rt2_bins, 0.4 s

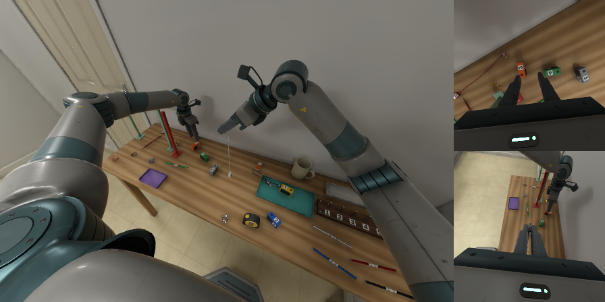R 510 230 392, 6 67 -74, 100 -8 1, 10. L 680 508 128, 12 -6 -99, -33 -94 2, 47. Base. Head 25 45. Camera 130 38 713, 64 30 -71, 42 -91 0

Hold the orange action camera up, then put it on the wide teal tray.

0 128 128 128 128 128 128 255 147 135 97 133 138 131 162 128 128 128 128 128
